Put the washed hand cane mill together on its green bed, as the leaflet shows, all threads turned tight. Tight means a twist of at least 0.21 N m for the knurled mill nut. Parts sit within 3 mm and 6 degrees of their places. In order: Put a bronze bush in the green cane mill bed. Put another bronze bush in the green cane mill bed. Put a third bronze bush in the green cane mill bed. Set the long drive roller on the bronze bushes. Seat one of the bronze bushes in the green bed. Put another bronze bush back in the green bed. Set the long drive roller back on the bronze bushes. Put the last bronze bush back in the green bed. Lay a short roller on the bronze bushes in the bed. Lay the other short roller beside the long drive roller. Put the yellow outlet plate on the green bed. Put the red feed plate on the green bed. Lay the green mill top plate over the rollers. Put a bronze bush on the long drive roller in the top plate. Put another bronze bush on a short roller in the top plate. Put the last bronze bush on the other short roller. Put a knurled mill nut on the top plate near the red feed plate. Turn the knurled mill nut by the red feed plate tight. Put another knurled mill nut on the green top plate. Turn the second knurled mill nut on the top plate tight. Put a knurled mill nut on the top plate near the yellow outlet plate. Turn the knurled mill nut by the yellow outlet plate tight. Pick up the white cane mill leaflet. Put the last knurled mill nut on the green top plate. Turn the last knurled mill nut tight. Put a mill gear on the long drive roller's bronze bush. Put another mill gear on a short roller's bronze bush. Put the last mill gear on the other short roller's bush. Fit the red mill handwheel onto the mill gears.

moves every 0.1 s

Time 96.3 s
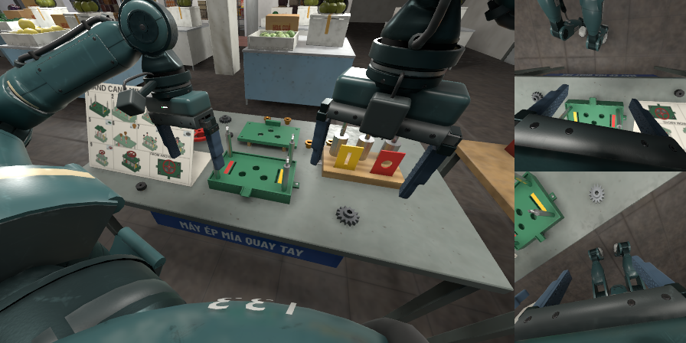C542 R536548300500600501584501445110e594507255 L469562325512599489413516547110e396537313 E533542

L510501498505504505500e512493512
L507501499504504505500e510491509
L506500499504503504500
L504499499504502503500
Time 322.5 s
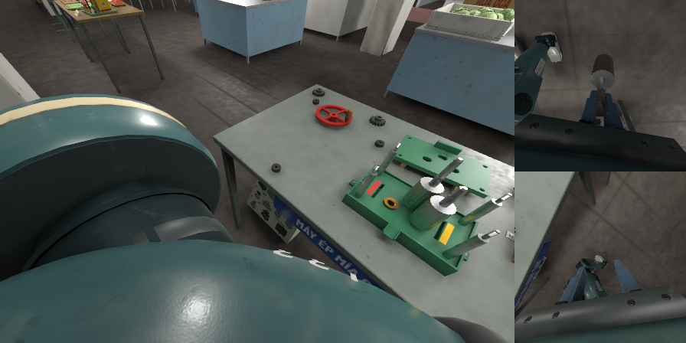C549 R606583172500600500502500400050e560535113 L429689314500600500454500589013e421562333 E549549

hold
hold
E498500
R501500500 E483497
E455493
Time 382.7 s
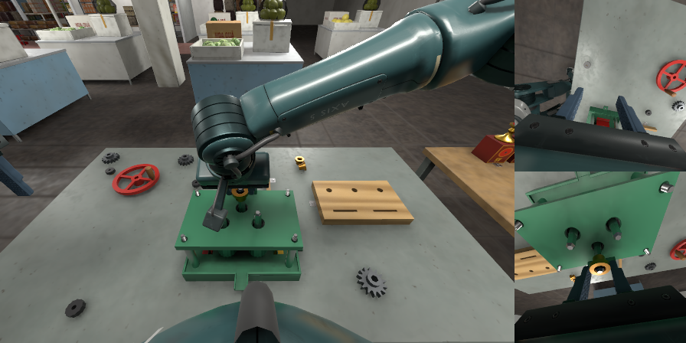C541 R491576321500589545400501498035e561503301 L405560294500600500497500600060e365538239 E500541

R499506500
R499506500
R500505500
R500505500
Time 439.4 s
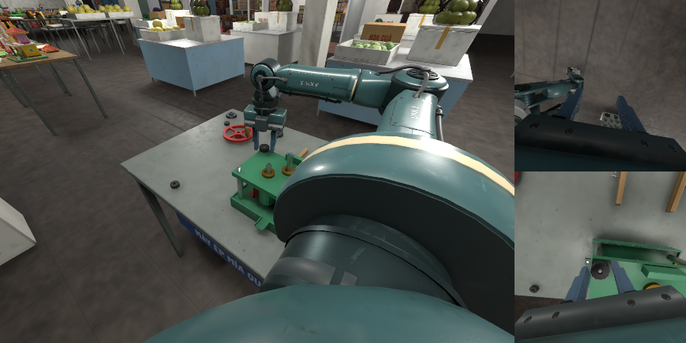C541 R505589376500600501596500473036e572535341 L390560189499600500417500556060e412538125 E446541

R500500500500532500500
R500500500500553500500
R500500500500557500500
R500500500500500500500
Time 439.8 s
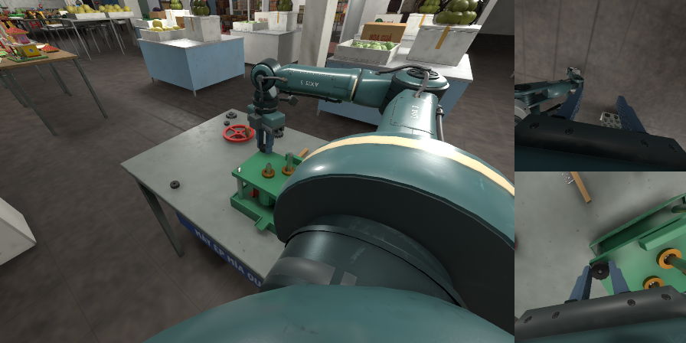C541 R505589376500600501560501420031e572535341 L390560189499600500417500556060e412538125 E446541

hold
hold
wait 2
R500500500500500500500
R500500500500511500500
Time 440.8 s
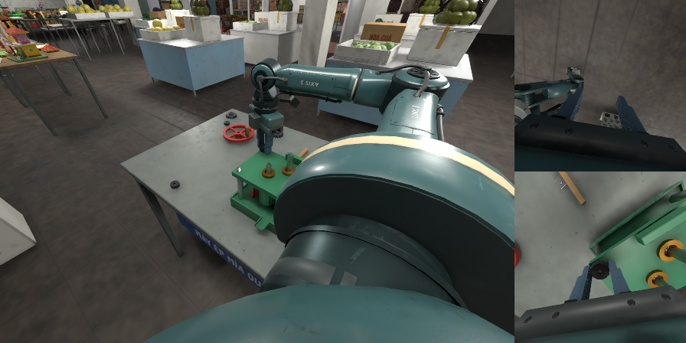C541 R505589376500600501551501414031e572535341 L390560189499600500417500556060e412538125 E446541

hold
R500500500
hold
R500500500500501500511
hold
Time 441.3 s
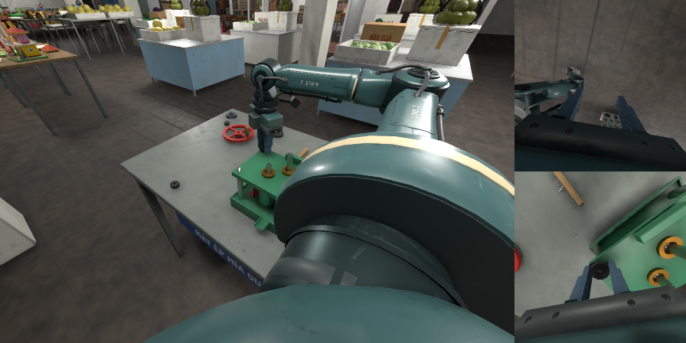C541 R505589376500600501547501412032e572535341 L390560189499600500417500556060e412538125 E446541

hold
hold
hold
hold
R500489500
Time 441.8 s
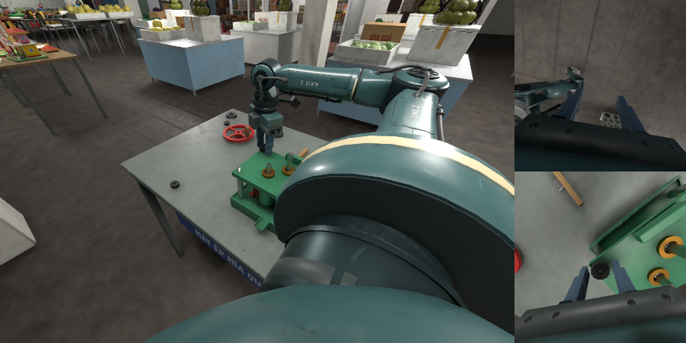C541 R505589376500600501546501411042e572535341 L390560189499600500417500556060e412538125 E446541

R497478500500499500504
R484474500500495500500e481536513
R470475500499491501506e460554520
R460480500499488501500e450545520
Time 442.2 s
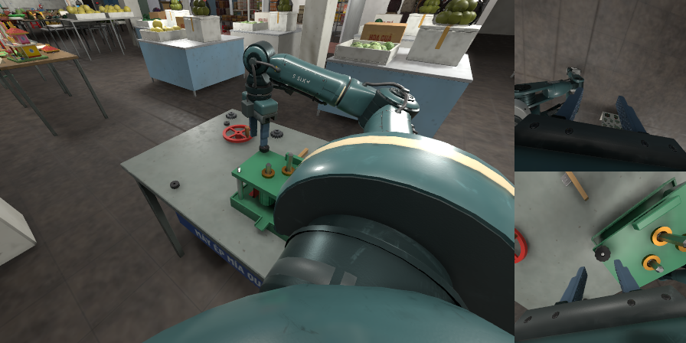C541 R499579376499600500552501414051e564548346 L390560189499600500417499556060e412538125 E446541

R457486499499487501500e452518517
R456489499499486501500e458499514
R449492499498484502500e455495512
R441497499498482502500e447495510
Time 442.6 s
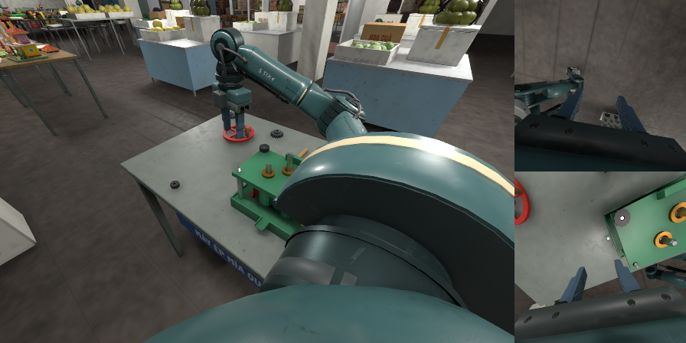C541 R479574376497600497568500427051e543551352 L390560189499600500417499556060e412538125 E446541

R435500498498480502500e445489507
R435502498498480502500e447481503
R441515498497480502500e454483499
R449532499497479502500e460495495
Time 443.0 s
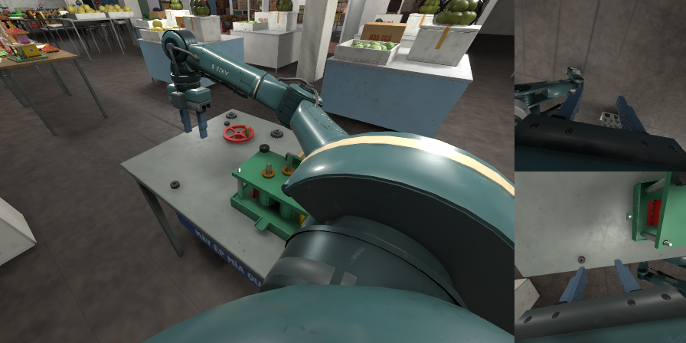C541 R452576375497600492587498451051e520545354 L390560189499600500417499556060e412538125 E446541

R458546499497479502500
R463554498497480502500
R467556498497481502500
R469553499498482501500
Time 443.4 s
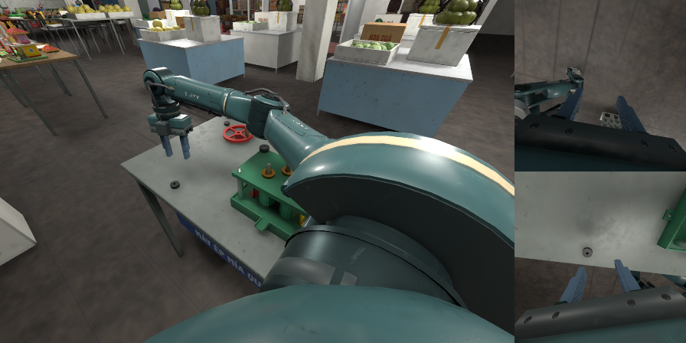C541 R435597374499599487598498479051e503550349 L390561189499600500417500556060e412538124 E446541

R476542499498486501500
R483529499499490501500
R492516500500495501500
R498507500
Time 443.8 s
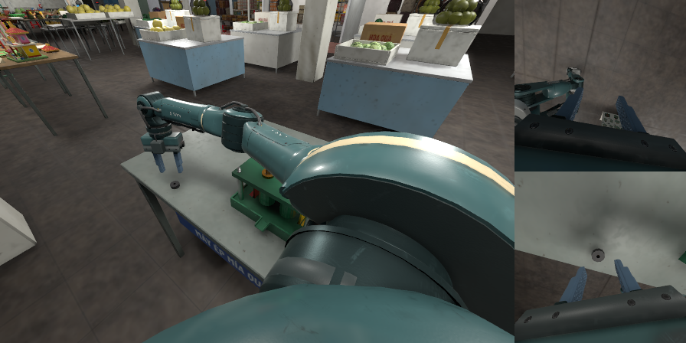C541 R428610374501599485600498495051e491554343 L390561189499600500417500556060e412538125 E446541

hold
hold
R499507499
R498514498
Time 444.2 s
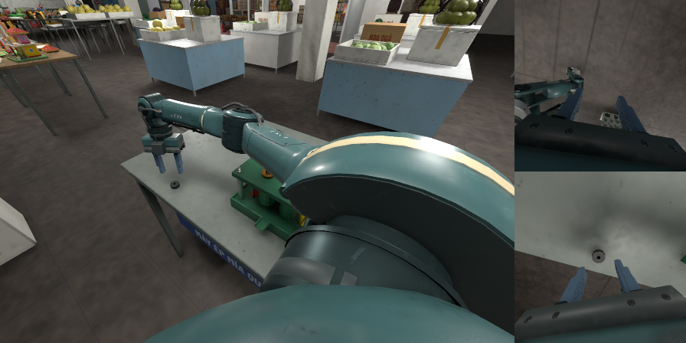C541 R428610374500599485600499495051e491554343 L390561189499600500417500556060e412538125 E446541

R498521498500500501500
R498524498
R499522497
R499517498
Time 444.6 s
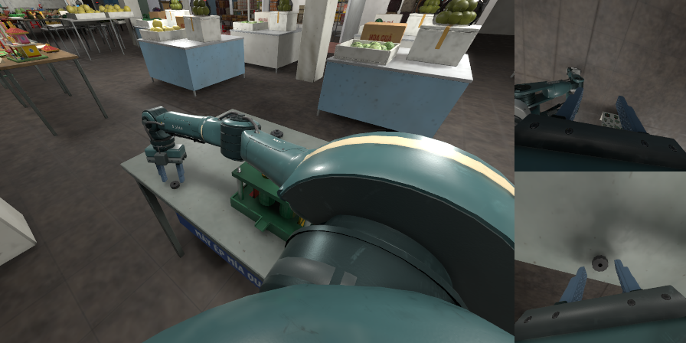C541 R427620373500599485600500495051e490558341 L390561189499600500417500556060e412538124 E446541

R500514499
R500512499
R500507499
hold
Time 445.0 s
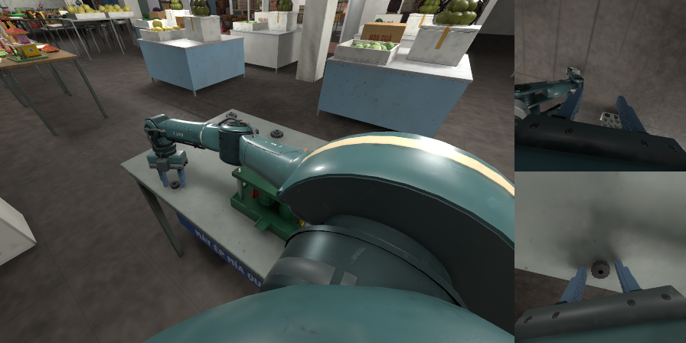C541 R427625372500599485600500495051e489560340 L390561189499600500417500556060e412538124 E446541

hold
R500500500500500500460
R500500500500500500460
R500500500500500500460
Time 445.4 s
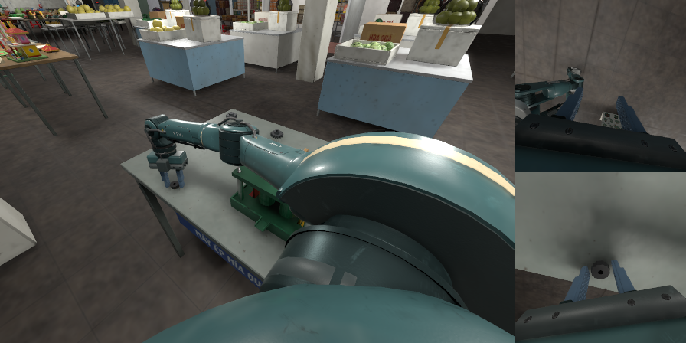C541 R427625372499599485600500495036e490560340 L390561189499600500417500556060e412538125 E446541

R500500500500500500464
hold
hold
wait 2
R502489500
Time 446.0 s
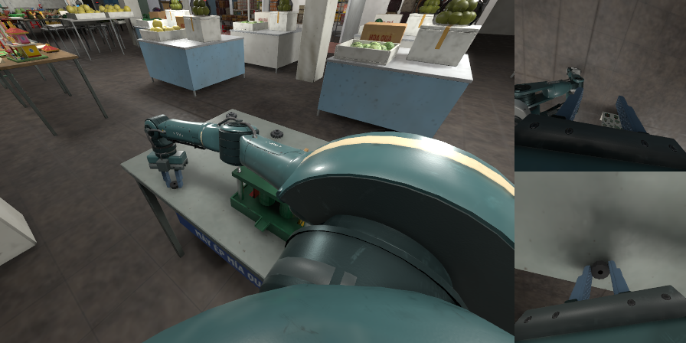C541 R427626372499599485600500495030e490560340 L390561189499600500417500556060e412538125 E446541

R505477499500499500500
R513462497500497500500
R522451494500495500500
R527444493499495500500
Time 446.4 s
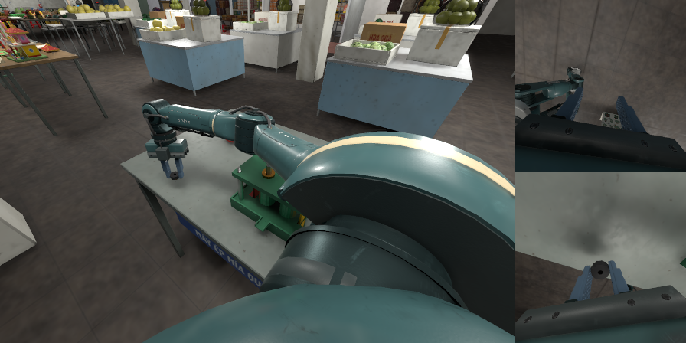C541 R432610371500599486600500499030e500556347 L390561189499600500417500556060e412538124 E446541

R529444492499495499500
R532444491499494499500
R536448490499494499500
R545458488499494500500e543482509
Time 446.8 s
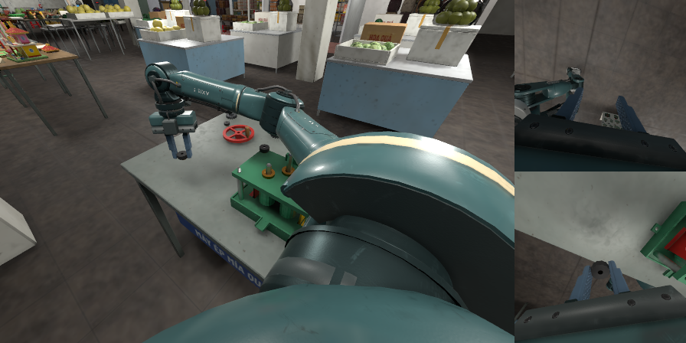C541 R446587367501599486600500507030e515548353 L390561189499600500417500556060e412538125 E446541

R553470485499494500500e553487506
R559484483499494499500e558494501
R562493483499494499500e561497496
R561498483498494499500e561496491
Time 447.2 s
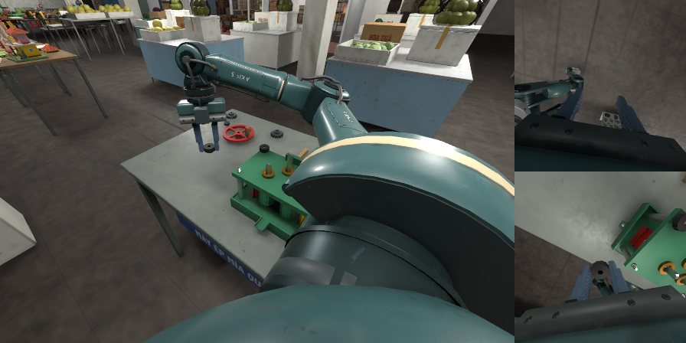C541 R470578361502599486599500516030e540544353 L390560189499600500417500556060e412538125 E446541

R555501484498495499500
R537506489499497499500
R517512495
R505510499
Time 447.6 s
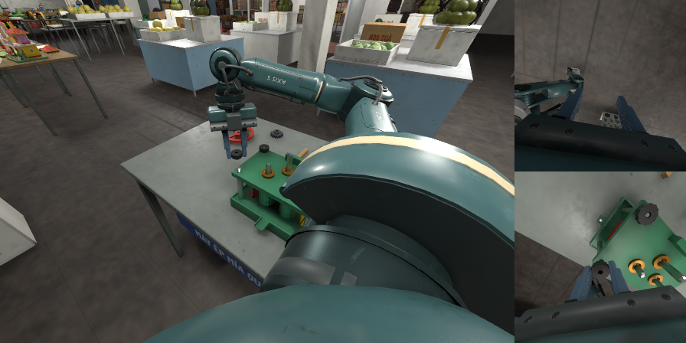C541 R486580356503599485598500521030e556543350 L390560189499600500417499556060e412538125 E446541

hold
hold
hold
R500500499
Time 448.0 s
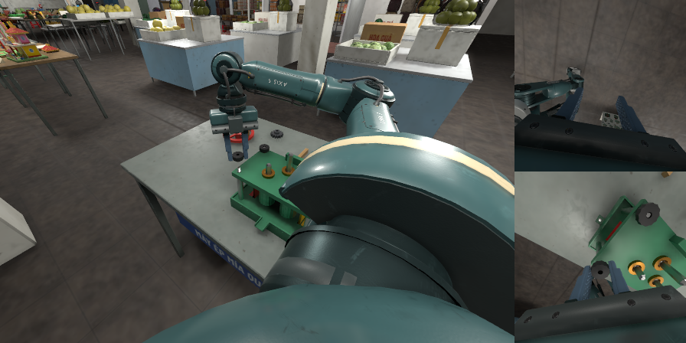C541 R487582356504599485598499521030e556543349 L390560189499600500417500556060e412538125 E446541

R500501498
R500502496
R501503495500500501500
R501503495
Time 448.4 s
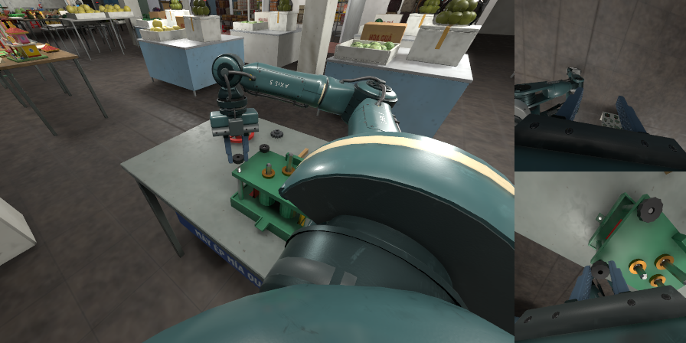C541 R487583354503599485598500521030e557543349 L390560189499600500417500556060e412538125 E446541

R501502495
R500503496
R500505497
R501505497
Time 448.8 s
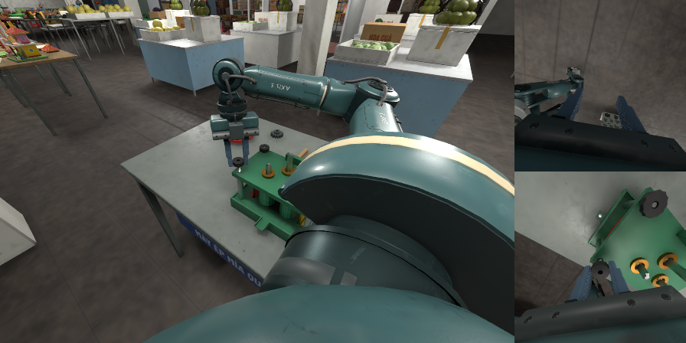C541 R487584353503599485598500521030e558543349 L390560189499600500417500556060e412538125 E446541

R501505498
R500506499501500501500
R499506500
R500505500500500500500
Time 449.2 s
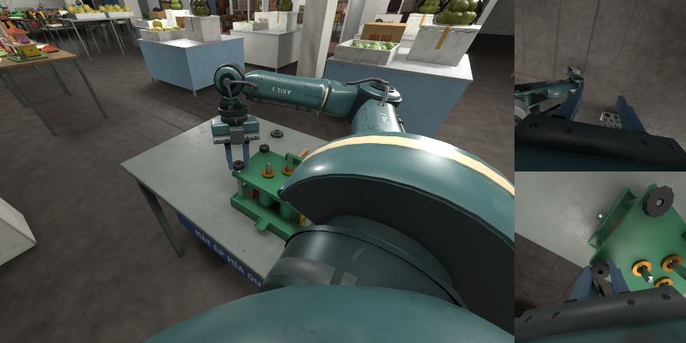C541 R487586352502599486598501521030e559543348 L390560189499600500417500556060e412538125 E446541

R500505500
R500504500500505500500
R500502500500513500500
R500501500500518500500
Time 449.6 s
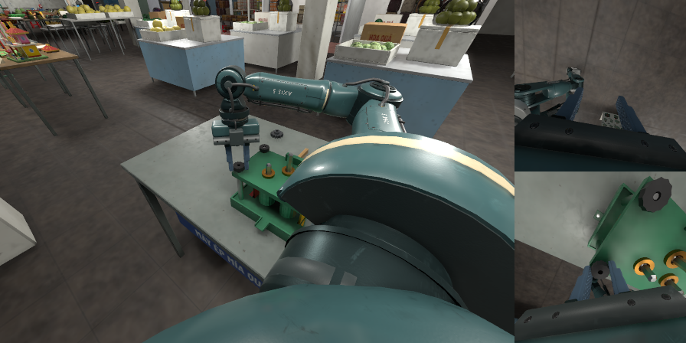C541 R487588352501599486600500509030e560543348 L390560189499600500417499556060e412538125 E446541

R499501500500520500500
R499501500500520500500
R499501500500520501500
R499501500500520501500
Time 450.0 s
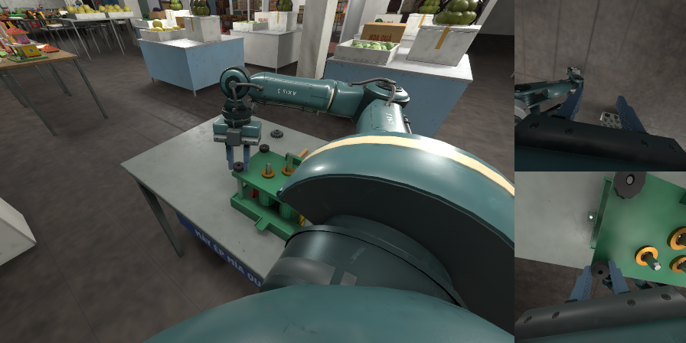C541 R487588352496599486598501480030e562542347 L390560189499600500417500556060e412538125 E446541

R499501500500520500500
R499501500500514500500
hold
hold
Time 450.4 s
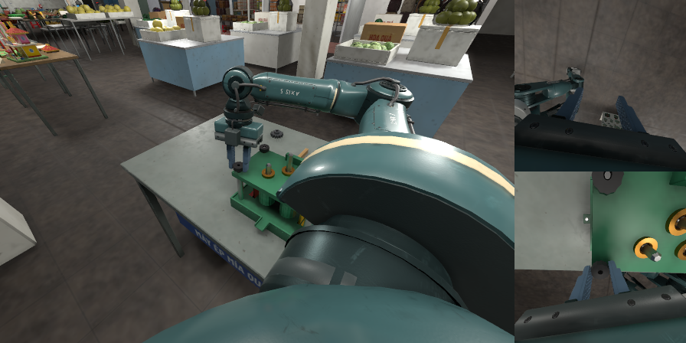C541 R487588352494599487594501465030e563542346 L390560189499600500417500556060e412538125 E446541

R500500500
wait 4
R500500500500500500510
hold
hold
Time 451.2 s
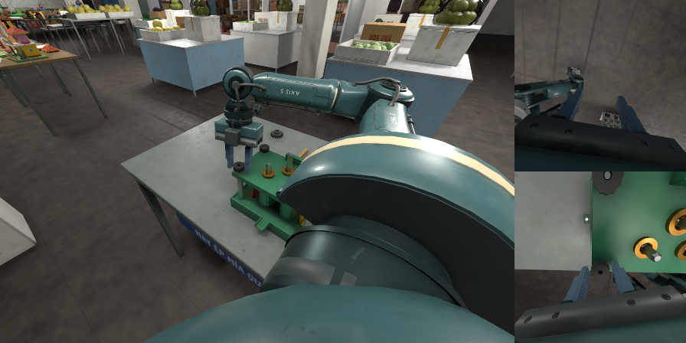C541 R487588352494599486594501465040e563542346 L390560189499600500417500556060e412538125 E446541

hold
R500500500501488500500
R501501500504466500500
R501501501506450500500
